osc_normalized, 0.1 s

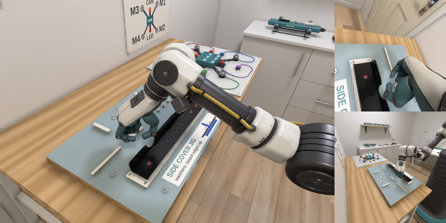R 529 -294 68, -5 -11 -99, 82 56 -10, 6, tips 18 32 106, 18 62 108, 7 44 74, -10 40 66, -21 39 60. Base. Camera 337 51 459, 26 -75 -61, -93 -36 4

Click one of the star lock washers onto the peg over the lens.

[0.026, 0.077, -0.017, 0.015, -0.024, 0.171, 0.87, 0.000, 0.000, 0.000, 0.000, 0.000, 0.000, 0.000, 0.000, 0.000, 0.000, 0.000, 0.000, 0.000, 0.000, 0.000, 0.000, 0.000, 0.000]
